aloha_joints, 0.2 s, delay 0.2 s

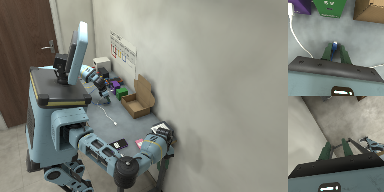R joints 97 74 -87 102 75 -95 134, 421 -501 966, -7 -26 -96, -96 27 0, 36. L joints 105 66 -113 121 57 -57 58, 443 315 887, 34 -4 -94, -14 -99 0, 27. Torso joints 478. Base. Camera -75 -969 1907, 47 67 -57, 85 -52 7
[1.826, 1.159, -1.980, 2.104, 1.002, -0.992, 1.004, 0.25, 1.689, 1.298, -1.517, 1.784, 1.306, -1.657, 2.332, 0.33, 0.478, 0.000, 0.000, 0.000]

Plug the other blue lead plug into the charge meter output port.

[1.768, 1.150, -1.988, 2.089, 0.933, -0.965, 1.063, 0.25, 1.689, 1.298, -1.517, 1.783, 1.306, -1.657, 2.331, 0.33, 0.478, 0.000, 0.000, 0.000]
